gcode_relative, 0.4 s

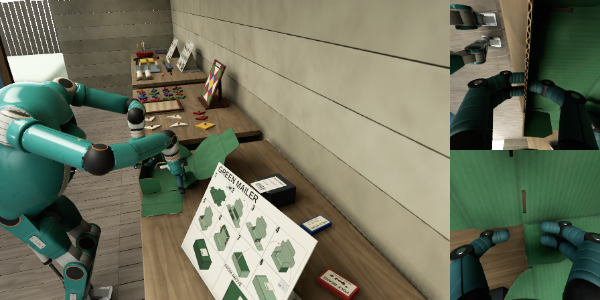R 573 -123 799, 17 13 -98, -3 99 13, 45, tips 0 -31 130, 12 31 131, -12 30 130. L 398 22 826, 0 -16 -99, 100 1 0, 0, tips 0 10 129, 12 -5 130, -12 -5 130. Base. Camera 624 -1299 1500, 10 90 -42, 99 -12 -3

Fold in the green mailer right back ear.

T1 G91 G1 X-5.1 Y-45.5 Z26.5 A3.0 B3.2 C0.6 S46.1
